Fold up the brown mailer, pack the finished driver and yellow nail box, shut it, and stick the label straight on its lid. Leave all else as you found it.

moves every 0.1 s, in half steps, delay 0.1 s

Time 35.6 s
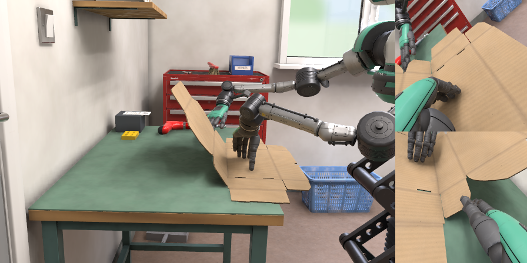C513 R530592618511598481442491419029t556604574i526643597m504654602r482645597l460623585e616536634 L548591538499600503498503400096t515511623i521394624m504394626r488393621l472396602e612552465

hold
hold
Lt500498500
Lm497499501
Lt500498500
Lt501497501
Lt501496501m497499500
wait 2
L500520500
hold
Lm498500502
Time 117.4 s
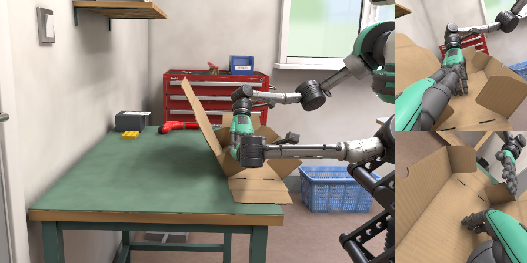C513 R546591550499600497496497400096t515490623i521606624m504606625r487607622l472605602e615548618 L551584496534580550517547413030t556396574i527357597m504347602r482355597l461376584e616549451

L525522485498528496500
L520526491498520496500l499502502
Rm500500501 L510526495498512496500
Ll497504504
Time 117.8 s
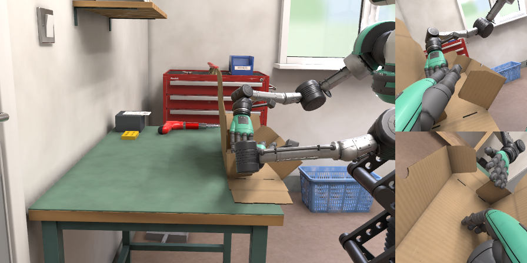C513 R546591550499600497496497400096t515490623i521606624m504606625r487607622l472605602e615548618 L555588494540580545504548412030t556396574i527357597m504347602r482355597l463374581e614547453

L499512497497502493500
hold
Rt499503501 Ll495504504
Ll495505505
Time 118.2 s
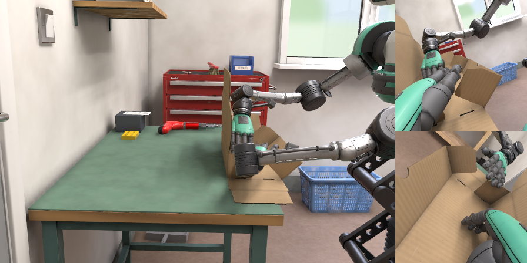C513 R546590550499600497496497400096t515490623i521606624m504606625r487607622l472605602e615548618 L556588493540580545502548412030t556396574i527357597m504347602r482355597l462375582e613547453

Ll494505505
Rt499502500 Ll494506506
Ll493506506
Rm501500500 Ll493506506
Ll493506506
Rt500503501 Ll493507507
Rm501500501
hold
Ll494508507
Rt500502500 Ll494508507
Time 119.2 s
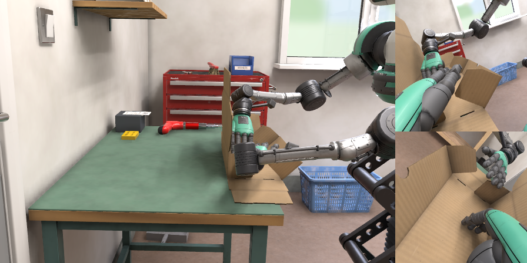C513 R546590550499600497496497400096t515490623i521606624m504607625r487607622l472605602e615548618 L556588494540580545501548412030t556396574i527357597m504347602r482355597l460376584e613547453

Ll494508507
Ll494508507
hold
Rm501499500
